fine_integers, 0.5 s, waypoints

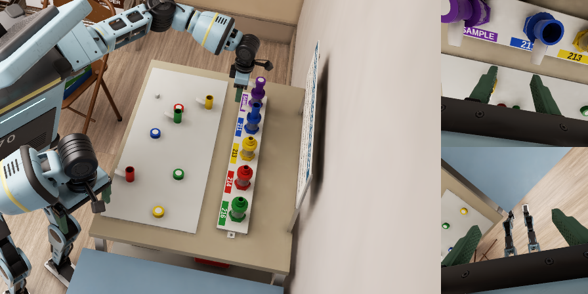R 495 -62 426, 0 0 -100, 0 -100 0, 110. L 308 742 153, 0 0 -100, 56 -83 -1, 52. Base. Camera 1117 -453 1534, -38 53 -76, 73 68 11
49470,-6169,42611,-31406,-2,3,11000,30816,74210,15307,-29977,-9213,45,5195,0,0,0

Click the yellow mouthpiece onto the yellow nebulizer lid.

49490,-6201,42582,-31407,-2,-1,11000,19424,72119,7833,-30031,-9241,63,5195,-20,4,3
